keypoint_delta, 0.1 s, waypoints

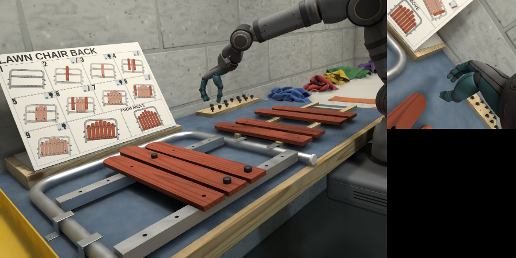R 43 187 1000, -5 100 4, -77 -7 64, 34, tips 13 16 105, 20 62 105, 5 62 105. Base. Camera 289, -3 27 96, 100 10 0

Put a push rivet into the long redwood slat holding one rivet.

R511500618494500506502500502t500500500i500500500m500500500 B500500500
